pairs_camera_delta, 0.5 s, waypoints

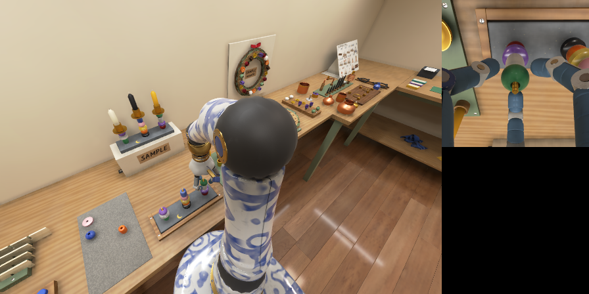R -69 139 687, -1 72 69, -99 8 -9, 37, tips 0 -27 146, 23 14 146, -23 13 146. Base. Camera 682, 0 -72 -69

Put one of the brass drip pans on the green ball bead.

position x=+2 y=-22 z=-21 rotation rx=+0.1 ry=+0.4 rz=+0.3 grip=+14 thumb thumb_x=+0 thumb_y=-9 thumb_z=+1 index index_x=+8 index_y=+4 index_z=+0 middle middle_x=-8 middle_y=+4 middle_z=+1 | base forward=+0 left=+0 turn_left=+0.0
